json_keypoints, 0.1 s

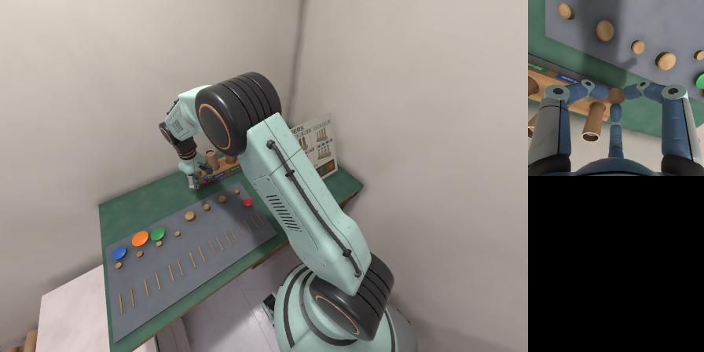R 552 139 124, 0 0 -100, 12 99 0, 23, tips 0 -20 132, 17 10 132, -17 9 132. Base. Camera 33 167 700, 53 -35 -77, -56 -83 0
{"arm": {"points": [551.9, 138.4, 244.1, 549.1, 117.1, 124.1, 554.2, 160.0, 124.1], "thumb": [0.0, -20.2, 132.1], "index": [16.7, 9.5, 132.0], "middle": [-16.9, 9.4, 132.3]}, "base": [0.0, 0.0, 0.000]}

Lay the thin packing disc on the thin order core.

{"arm": {"points": [609.3, 135.4, 259.3, 608.4, 122.0, 139.2, 612.8, 149.9, 139.4], "thumb": [0.0, -17.8, 130.8], "index": [12.9, 7.8, 129.9], "middle": [-12.9, 6.9, 130.1]}}
